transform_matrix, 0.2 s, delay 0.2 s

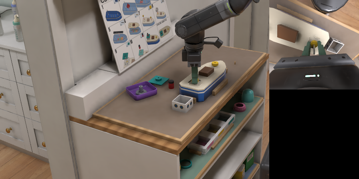R 468 -112 91, 0 0 -100, -31 95 0, 23. Base. Camera -49 1303 857, 43 -77 -47, -89 -44 -8
matrix: -0.950 -0.312 0.003 0.468 -0.312 0.950 0.002 -0.112 -0.003 0.001 -1.000 0.091; gripper: 0.023
base: 0.000 0.000 0.000

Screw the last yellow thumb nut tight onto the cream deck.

matrix: -0.958 -0.286 0.002 0.468 -0.286 0.958 0.003 -0.112 -0.003 0.002 -1.000 0.091; gripper: 0.039
